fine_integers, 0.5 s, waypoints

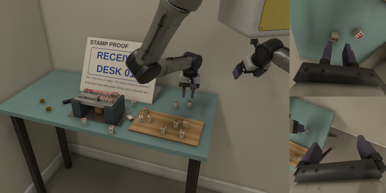R 262 -122 961, 58 0 -82, 0 -100 0, 94. L 375 91 818, 0 0 -100, 39 92 0, 29. Base. Camera -592 498 1422, 84 -17 -52, -19 -98 0
26242,-12173,96113,29934,-66,9468,9400,37502,9141,81792,-6222,-30758,-31,2920,0,0,0

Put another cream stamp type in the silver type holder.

26207,-12029,96103,29957,-65,9472,9400,37606,7927,80348,-7196,-30543,-58,2920,-9,-18,1
